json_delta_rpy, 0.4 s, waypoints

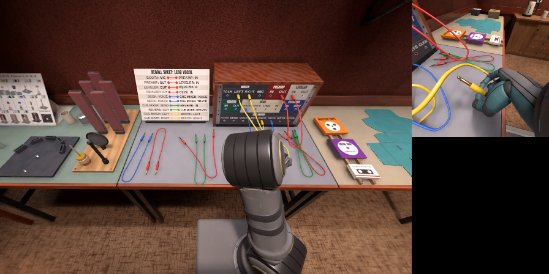R 422 -158 96, 61 10 -79, -15 -96 -24, 0, tips 14 32 90, 17 51 91, 5 38 53. Base. Head 0 49. Camera 18 159 709, 66 0 -75, 0 -100 0

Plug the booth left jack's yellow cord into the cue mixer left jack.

{"arm": {"position": {"x": 2.9, "y": -4.1, "z": 78.2}, "rotation": {"roll": 19.2, "pitch": 0.9, "yaw": 9.1}, "thumb": {"thumb_x": 2.1, "thumb_y": 9.3, "thumb_z": -4.6}, "index": {"index_x": 0.6, "index_y": -8.8, "index_z": -4.6}, "middle": {"middle_x": 0.0, "middle_y": -1.0, "middle_z": 1.0}}, "base": {"forward": 0.0, "left": -0.5, "turn_left": 0.0}}
